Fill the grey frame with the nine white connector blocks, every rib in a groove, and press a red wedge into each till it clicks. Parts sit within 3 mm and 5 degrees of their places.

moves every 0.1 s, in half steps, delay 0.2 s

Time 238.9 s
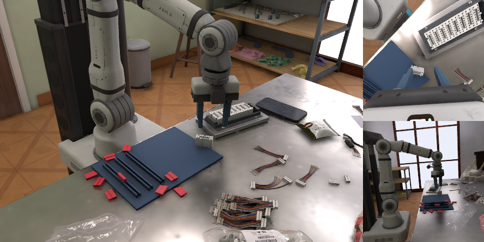C532 R521617432501600501600499504055e448536485

R491522491500514500500
R497524498500506500500
R500518500
hold
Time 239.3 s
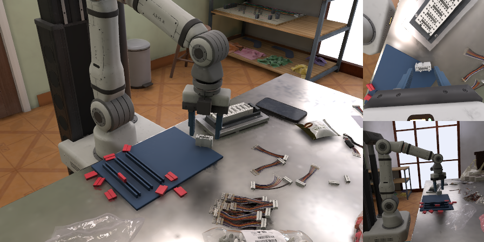C532 R516621428501600501597500476055e448536485

hold
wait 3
R500502500
R499502502497498501460
R499502502497498501460
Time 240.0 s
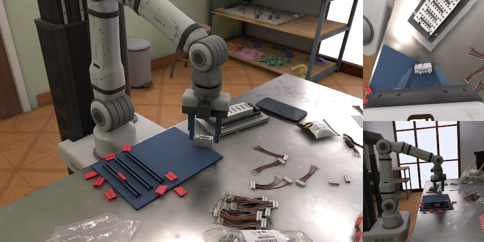C532 R516624428501600501597500475055e449536484

R502500501500500500460
R500500500500500500460
R500498500500500500490
R500498500500500500490
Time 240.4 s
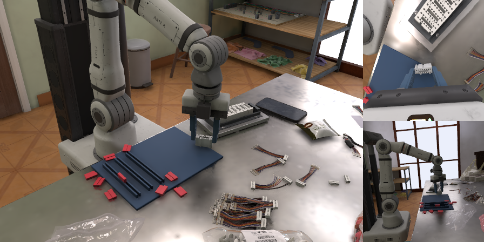C532 R516624428500600500597500476044e449536484

R501498498500500500490
R500488500
R501478503500498500500
R507470508500490500500
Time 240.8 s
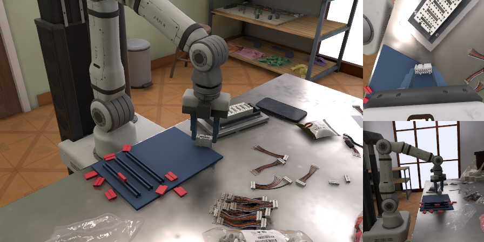C532 R516624428500600500597500476043e448536484

R515468515500476500500
R526468528500454500500
R536472538502436501500
R546476549502422501500
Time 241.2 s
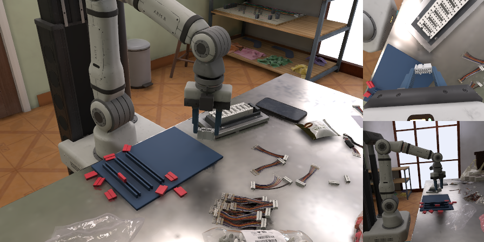C532 R517619429500600500598500481043e447536485

R550482553501414498500
R549484555501412498500
R549486555500412500500
R551490556500412500500
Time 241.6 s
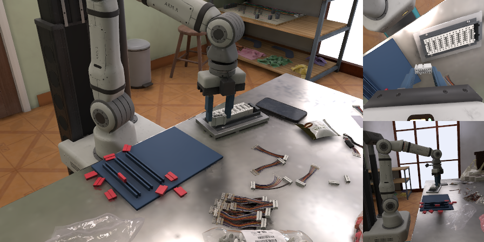C532 R527613439500600500592500539043e448536485

R551492556501412498500
R549494555503412499500
R551496556502410501500
R552502554500410500500
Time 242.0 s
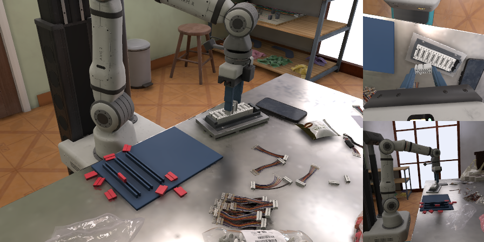C532 R538610451500600500549500587043e452536484

R550504553501414498500
R543508547501424498500
R535512540500436500500
R524514527500456500500
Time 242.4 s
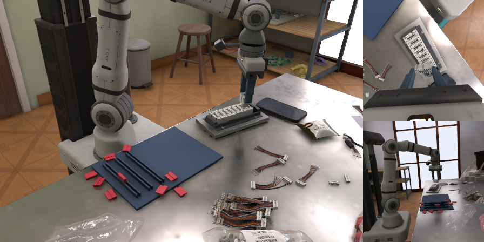C532 R549610462500600500486500599043e460537483

R515514515501476498500
R506508506501490498500
hold
hold
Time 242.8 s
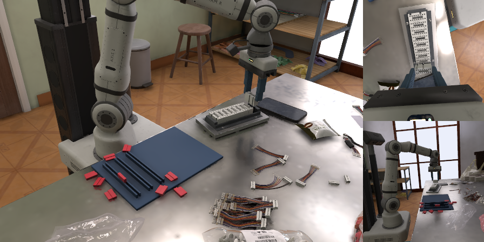C532 R555613469500600500453500588043e465538484

R498500499
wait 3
R499504502502500501500
R497508501503498499500
R498516499
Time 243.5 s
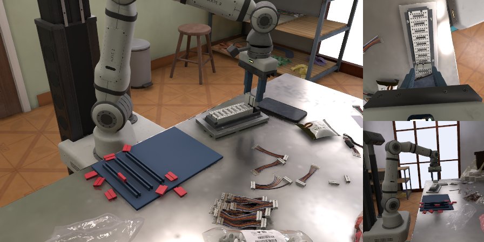C532 R555614469500600500452500588043e465538484

R498520499
R500522500
R500522500
R500520500
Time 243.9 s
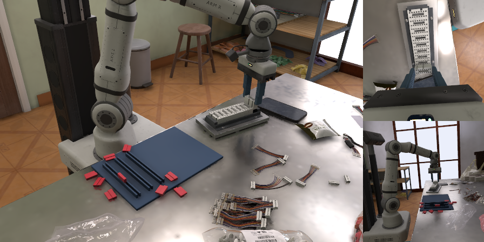C532 R555617469501600502451499587043e465538483

R500518500
R500512500
hold
hold
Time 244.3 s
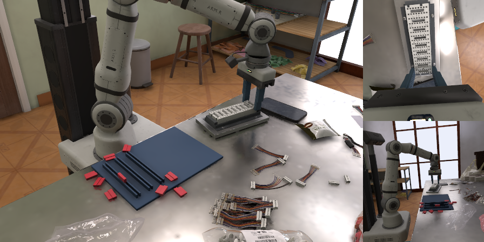C532 R555621469501600502451499587043e466538483

R500500500
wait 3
R500500500500500500510
R500500500500500500507
hold
hold
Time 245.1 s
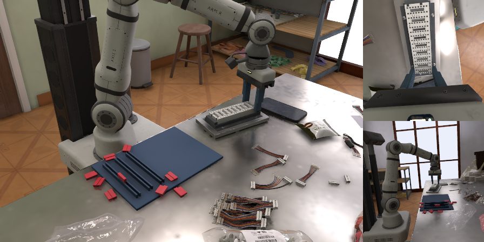C532 R555621469501600502451499587043e466538483

R500496500
R500486500
R495478497
R482478492504498497500
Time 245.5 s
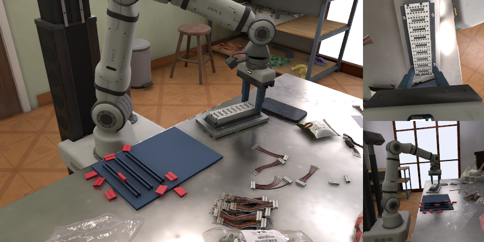C532 R555621469501600502451499587050e466538483

R464480482509496496500
R438484468514496496500
R417488456517496494487
R398494448521498491500
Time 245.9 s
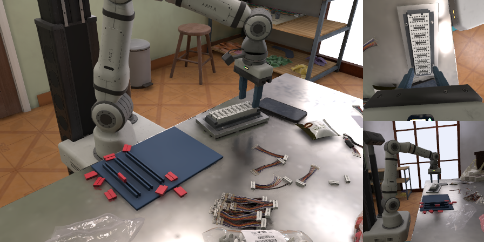C532 R551617467502600505450497586050e461537483

R392498444523502488500
R390502443522506485500
R390502443519512483500
R390504443514518478500
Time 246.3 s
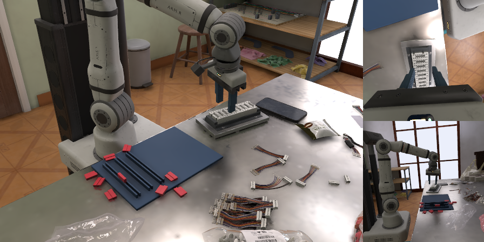C532 R530616457509598520448488585040e445536487

R391508444511522476500
R397510447506528473500
R401510447503532474500
R402510450498536474500
